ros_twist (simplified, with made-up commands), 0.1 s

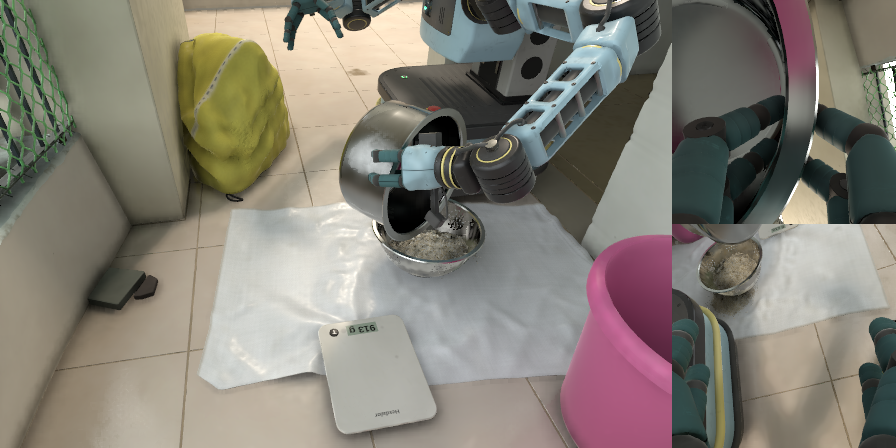R 411 -67 390, -1 76 -65, 95 -19 -24, 112, tips 19 -66 131, 19 66 131, -19 66 131, -19 -66 131. L 386 492 333, 51 -77 -37, 86 46 22, 0, tips 19 9 131, 19 -4 129, -19 -11 132, -19 1 128. Camera 578 1111 713, -15 -77 -62, -98 19 1

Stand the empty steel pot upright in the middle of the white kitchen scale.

right_twist: {linear: {x: 0.000, y: 0.000, z: 0.000}, angular: {x: 0.00, y: 0.00, z: 0.00}}
right_gripper: {position: 0.112}
right_thumb: {thumb_x: 0.000, thumb_y: 0.000, thumb_z: 0.000}
right_index: {index_x: 0.000, index_y: 0.000, index_z: 0.000}
right_middle: {middle_x: 0.000, middle_y: 0.000, middle_z: 0.000}
right_ring: {ring_x: 0.000, ring_y: 0.000, ring_z: 0.000}
left_twist: {linear: {x: 0.087, y: 0.026, z: 0.024}, angular: {x: 0.67, y: 0.06, z: -0.31}}
left_gripper: {position: 0.000}
left_thumb: {thumb_x: 0.000, thumb_y: 0.000, thumb_z: 0.000}
left_index: {index_x: 0.000, index_y: 0.000, index_z: 0.000}
left_middle: {middle_x: 0.000, middle_y: 0.000, middle_z: 0.000}
left_ring: {ring_x: 0.000, ring_y: 0.000, ring_z: 0.000}
